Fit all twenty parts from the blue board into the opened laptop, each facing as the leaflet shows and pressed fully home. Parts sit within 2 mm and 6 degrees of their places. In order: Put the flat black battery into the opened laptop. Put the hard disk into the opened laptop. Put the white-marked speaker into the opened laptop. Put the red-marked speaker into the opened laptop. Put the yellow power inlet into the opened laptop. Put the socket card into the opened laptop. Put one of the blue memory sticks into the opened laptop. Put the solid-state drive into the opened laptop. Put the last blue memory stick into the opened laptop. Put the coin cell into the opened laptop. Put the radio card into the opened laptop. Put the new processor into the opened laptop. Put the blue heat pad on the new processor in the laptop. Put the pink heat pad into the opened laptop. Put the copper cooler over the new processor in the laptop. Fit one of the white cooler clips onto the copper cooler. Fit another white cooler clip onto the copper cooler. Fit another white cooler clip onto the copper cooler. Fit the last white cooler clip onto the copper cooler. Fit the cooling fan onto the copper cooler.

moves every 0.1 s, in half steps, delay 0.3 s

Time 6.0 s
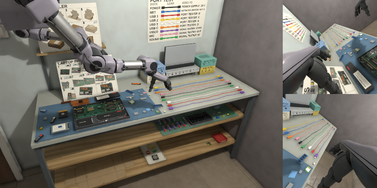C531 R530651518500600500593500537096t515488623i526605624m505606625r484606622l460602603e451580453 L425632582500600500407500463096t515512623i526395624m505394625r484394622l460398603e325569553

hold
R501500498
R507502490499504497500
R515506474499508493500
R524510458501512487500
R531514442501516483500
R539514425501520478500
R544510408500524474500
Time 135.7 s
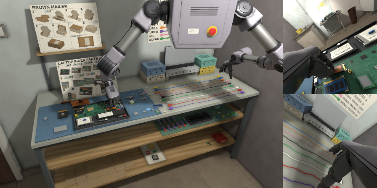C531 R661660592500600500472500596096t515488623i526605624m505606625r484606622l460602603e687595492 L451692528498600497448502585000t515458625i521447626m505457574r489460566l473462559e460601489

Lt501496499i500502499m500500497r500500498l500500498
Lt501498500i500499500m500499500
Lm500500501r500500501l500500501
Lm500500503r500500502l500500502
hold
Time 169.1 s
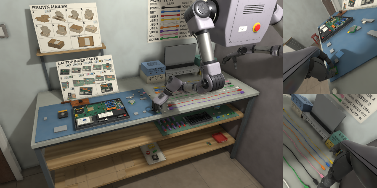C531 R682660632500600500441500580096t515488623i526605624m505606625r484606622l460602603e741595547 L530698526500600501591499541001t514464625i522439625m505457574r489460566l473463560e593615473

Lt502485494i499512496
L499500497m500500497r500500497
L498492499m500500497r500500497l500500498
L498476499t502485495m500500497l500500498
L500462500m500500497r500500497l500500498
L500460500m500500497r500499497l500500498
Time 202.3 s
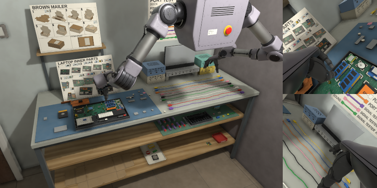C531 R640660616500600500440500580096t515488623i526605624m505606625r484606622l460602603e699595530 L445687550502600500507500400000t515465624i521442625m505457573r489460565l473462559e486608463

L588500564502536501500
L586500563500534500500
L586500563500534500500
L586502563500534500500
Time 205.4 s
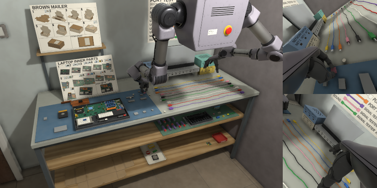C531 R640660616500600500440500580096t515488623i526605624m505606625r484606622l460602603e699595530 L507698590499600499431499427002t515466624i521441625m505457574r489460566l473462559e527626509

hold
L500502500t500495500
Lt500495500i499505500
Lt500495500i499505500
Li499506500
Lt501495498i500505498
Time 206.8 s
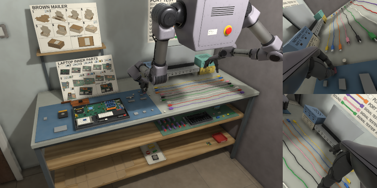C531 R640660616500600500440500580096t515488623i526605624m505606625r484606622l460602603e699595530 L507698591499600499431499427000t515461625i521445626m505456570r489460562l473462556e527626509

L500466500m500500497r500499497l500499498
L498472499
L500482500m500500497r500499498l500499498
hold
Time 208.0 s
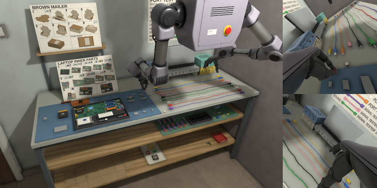C531 R637660616500600500440500580096t515488623i526605624m505606625r484606622l460602603e695595530 L504690590499600499431499427000t515461625i521445626m505455563r488458556l472460551e524626507

B508524502
hold
hold
hold
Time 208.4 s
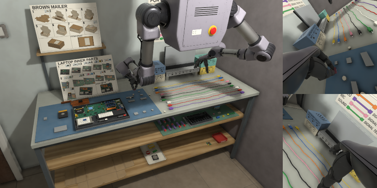C531 R618660615500600500440500580096t515488623i526605624m505606625r484606622l460602603e679595530 L485690588499600499432499427000t515461625i521445626m505455563r488458556l472460551e507626506

hold
hold
hold
hold
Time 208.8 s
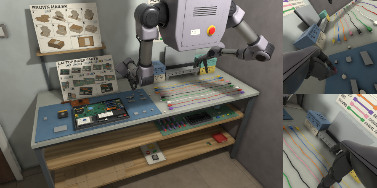C531 R619660615500600500440500580096t515488623i526605624m505606625r484606622l460602603e679595530 L486690588499600499432499427000t515461625i521445626m505455563r488458556l472460551e508626506

hold
L497494497
L491488492
L474488474500502500500
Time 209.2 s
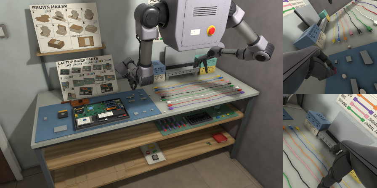C531 R619660615500600500440500580096t515488623i526605624m505606625r484606622l460602603e679595530 L486690588499600499432499427000t515461625i521445626m505455563r488458556l472460551e508626506

L455488457500506500500
L437494438500508500500
L425498427500508500500
L420500422500508500500
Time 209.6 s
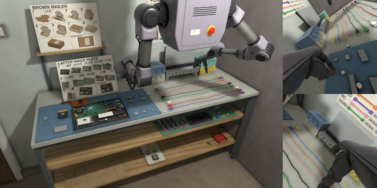C531 R619660615500600500440500580096t515488623i526605624m505606625r484606622l460602603e679595530 L481688583499600499430499428000t515460625i521445626m505455563r488458556l472460551e503627501

L420500422501508498500
L421500425503508499500
L420500422500508500500
L420500422500508500500
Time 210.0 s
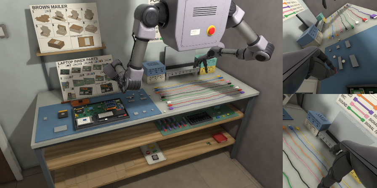C531 R619660615500600500440500580096t515488623i526605624m505606625r484606622l460602603e679595530 L464687567499600500426499433000t515460625i521445626m505455563r488458556l472460551e486624486

L422502423500508500500
L423502426500508500500
L422500423500508500500
L428502430502508501500
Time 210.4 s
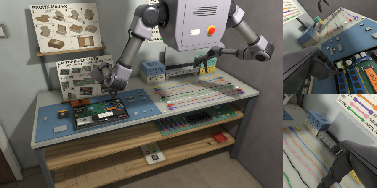C531 R619660615500600500440500580096t515488623i526605624m505606625r484606622l460602603e679595530 L447687551499600500422499437000t515460625i521445626m505455563r488458556l472460551e469615474

L437504438500508500500
L458506460
L478506480500502500500
L493506491
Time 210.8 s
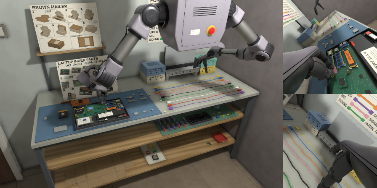C531 R619660615500600500440500580096t515488623i526605624m505606625r484606622l460602603e679595530 L432688536499600501419499442000t515460625i521445626m505455563r488458556l472460551e458605468

hold
hold
hold
L500500500
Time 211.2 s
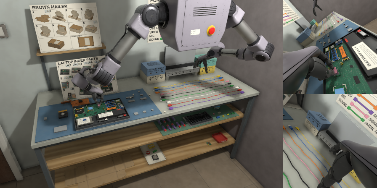C531 R619660615500600500440500580096t515488623i526605624m505606625r484606622l460602603e679595530 L429689533499600501418500443000t515460625i521445626m505455563r488458556l472460551e456604468

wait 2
L499504502498504499500t501488496i499512496l500499499
L498508504496508498500t501489496i499510496
L498512504494510498500t501490497
L500514504493510497500t501491497i499509496
L501514503496508498500t501492497i499508497l500501501
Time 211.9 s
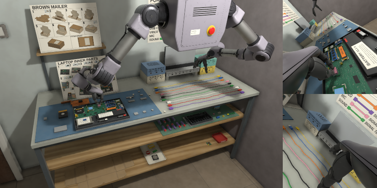C531 R619660615500600500440500580096t515488623i526605624m505606625r484606622l460602603e679595530 L429690533499600500416499445000t514460625i521445626m505455563r488458556l472460551e457606471

L501510503498504499500m500500501r500500501
L501508498t501492498
Li499507497m500500502l500500501
Lt501493498r500500501
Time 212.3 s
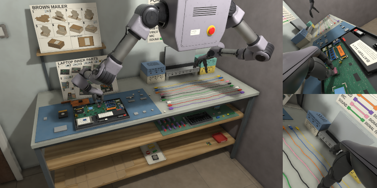C531 R619660615500600500440500580096t515488623i526605624m505606625r484606622l460602603e679595530 L429692534501600497413499450000t514460624i521445626m505455563r488458556l472460551e458608477

L498502499l500500501
Lm500500501r500501501
L500502500
hold
Li499507498r500500501l500501501
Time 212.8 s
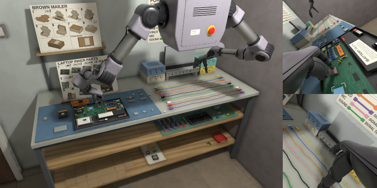C531 R619660615500600500440500580096t515488623i526605624m505606625r484606622l460602603e679595530 L429693534501600497413499450000t514460625i521445626m505455565r488458558l472460552e458608477

hold
L500500500
hold
L500500500
hold
Lt501496498i500505498m500501502r500501502l500500501
Lt501501499i500500499m500501505r500501505l500501504
Lt500504500i500498500m500501508r500501507l500501505
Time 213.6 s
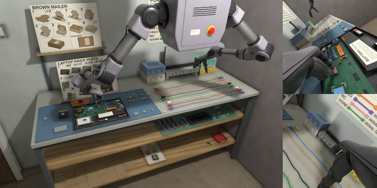C531 R619660615500600500440500580096t515488623i526605624m505606625r484606622l460602603e679595530 L429693534501600497413499450000t514460625i521445626m505455566r488458559l473461553e458608477

Lt500504500i500497500m500500506r500501505l500501505
Lm500500504
hold
L500498500
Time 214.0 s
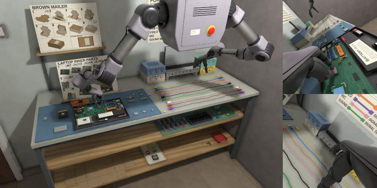C531 R619660615500600500440500580096t515488623i526605624m505606625r484606622l460602603e679595530 L429693534501600497413499450000t515463624i521444626m505457573r489460565l473462558e458608477

hold
L500496500
L499492502
L497490503
L496488505
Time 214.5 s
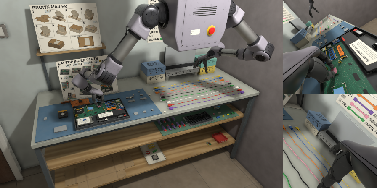C531 R619660615500600500440500580096t515488623i526605624m505606625r484606622l460602603e679595530 L429692534501600497413499450000t515465624i521442626m505457574r489460566l473462559e458608477

L496484509
L495480511
L494482508
L495486507
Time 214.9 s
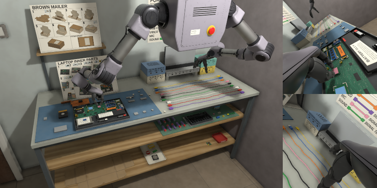C531 R619660615500600500440500580096t515488623i526605624m505606625r484606622l460602603e679595530 L429690534501600497414499450000t515465624i521442626m505457574r489460566l473462559e457607476

hold
hold
hold
Lt500501500i500499500
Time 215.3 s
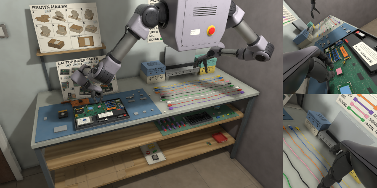C531 R619660615500600500440500580096t515488623i526605624m505606625r484606622l460602603e679595530 L428687536501600497413499450000t515465624i521442626m505457574r489460566l473462559e456606476

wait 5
L502506494502494501500
L507512490504490502500
L509518484504488502500
L508522486504490502500
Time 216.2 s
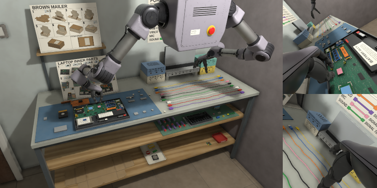C531 R619660615500600500440500580096t515488623i526605624m505606625r484606622l460602603e679595530 L428687536501600497414499448002t515466624i521441626m505457574r489460566l473462559e456606475

L503520493504494502500
L503516499
L500512500
L500508500
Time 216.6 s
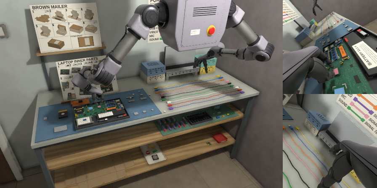C531 R619660615500600500440500580096t515488623i526605624m505606625r484606622l460602603e679595530 L429691534500600500418499443002t515466624i521441626m505457574r489460566l473462559e457606472

L500504500
L500502500
hold
Lt501497500i500504500
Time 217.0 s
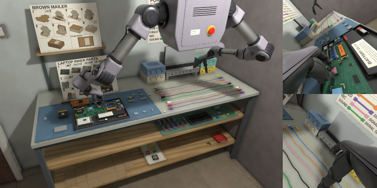C531 R619660615500600500440500580096t515488623i526605624m505606625r484606622l460602603e679595530 L429693534499600500418500443002t515466624i521441626m505457574r489460566l473462559e458607473

Lt500495500i500501500
hold
Lt500495500
Lt500494500
hold
Lt501494498i499507498m500500499
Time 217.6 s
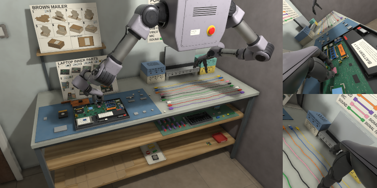C531 R619660615500600500440500580096t515488623i526605624m505606625r484606622l460602603e679595530 L429693533499600500418499443000t514463625i521442626m505457574r489460566l473462559e458607473

Lt502489496i499512496m500500497r500500497l500500498
Lt502486494i499515494
Li499513495m500500497r500500497l500500497
Lm500500497r500500497
